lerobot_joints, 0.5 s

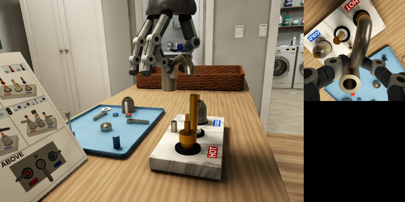R joints 32 11 41 118 -23 65 -63, 500 55 1060, -5 5 -100, 55 83 1, 15, tips 0 -20 175, 30 95 176, 0 17 177, -30 94 176. Torso joints 778. Base. Camera 327 537 1117, 43 -86 -28, -90 -43 -5
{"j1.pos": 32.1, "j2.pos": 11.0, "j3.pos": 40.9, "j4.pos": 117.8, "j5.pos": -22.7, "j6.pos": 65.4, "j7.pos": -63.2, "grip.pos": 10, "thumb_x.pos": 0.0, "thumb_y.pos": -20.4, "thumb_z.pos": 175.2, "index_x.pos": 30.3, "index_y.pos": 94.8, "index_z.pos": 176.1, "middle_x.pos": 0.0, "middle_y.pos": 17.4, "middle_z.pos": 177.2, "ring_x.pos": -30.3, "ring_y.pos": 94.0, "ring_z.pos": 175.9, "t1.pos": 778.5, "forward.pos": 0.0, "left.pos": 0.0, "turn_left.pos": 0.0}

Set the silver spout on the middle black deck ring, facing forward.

{"j1.pos": 41.0, "j2.pos": 3.3, "j3.pos": 47.1, "j4.pos": 123.8, "j5.pos": -21.5, "j6.pos": 69.6, "j7.pos": -108.0, "grip.pos": 0, "thumb_x.pos": 0.0, "thumb_y.pos": -1.7, "thumb_z.pos": 167.1, "index_x.pos": 30.3, "index_y.pos": 94.6, "index_z.pos": 176.1, "middle_x.pos": 0.0, "middle_y.pos": -10.2, "middle_z.pos": 164.0, "ring_x.pos": -30.3, "ring_y.pos": 94.1, "ring_z.pos": 175.8, "t1.pos": 778.2, "forward.pos": 0.1, "left.pos": 0.0, "turn_left.pos": 0.0}
